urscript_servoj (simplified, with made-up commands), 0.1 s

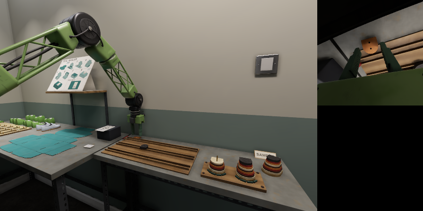R joints -19 49 91 -2 39 1, 900 284 27, 3 -1 -100, 32 -95 2, 52. Torso joints 592. Base. Camera 408 -524 357, 65 75 -14, 76 -65 -2
servoj([-0.3300, 0.8521, 1.5924, -0.0263, 0.6723, 0.0261])
rq_move(127)
set_torso([0.592])
set_base([0.000, 0.000, 0.0000])

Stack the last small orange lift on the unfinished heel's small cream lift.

servoj([-0.3299, 0.8651, 1.5942, -0.0269, 0.6560, 0.0269])
set_base([0.000, 0.000, 0.0001])
